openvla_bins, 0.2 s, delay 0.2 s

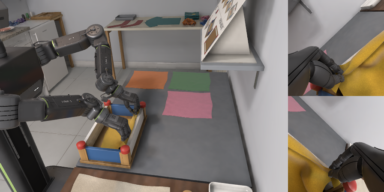R -76 159 920, 27 84 47, 95 -15 -29, 0, tips 13 33 105, 18 44 106, 4 42 104, -11 38 102, -23 40 92. L -42 77 1081, 27 84 47, -95 14 29, 0, tips 14 -31 104, 19 -42 106, 2 -37 105, -11 -38 103, -24 -40 92. Base. Camera 713, -7 -85 -52

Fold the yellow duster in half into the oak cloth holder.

127 127 127 128 127 130 0 128 128 128 128 128 128 128 128 128 128 128 128 128 128 128 127 126 127 128 127 129 0 128 128 128 128 128 128 128 128 128 128 128 128 128 128 128 128 128 128
